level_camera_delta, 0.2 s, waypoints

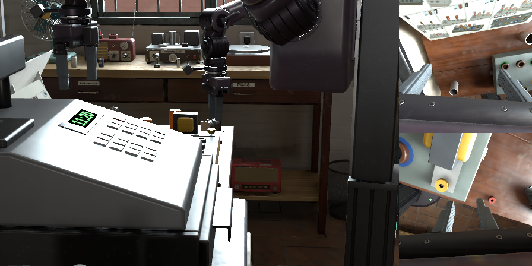R 47 452 1918, 1 100 -2, -35 2 94, 36. L -263 247 1393, 0 100 0, 33 0 94, 110. Base. Camera 561, 0 26 97, 100 0 0

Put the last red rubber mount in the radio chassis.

R509519546501512500500 L500500500 B500500500
